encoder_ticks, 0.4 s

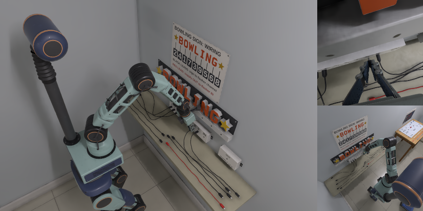R joints 29 34 20 113 -27 15 12, 569 -96 103, 36 -1 -93, -1 -100 0, 11. Torso joints 375. Base. Camera -145 -784 1205, 41 60 -68, 83 -56 1
2374,2438,2280,3334,1735,2223,2190,11,375,0,0,2048

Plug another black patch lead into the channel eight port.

2382,2462,2302,3296,1700,2246,2219,0,375,0,0,2048
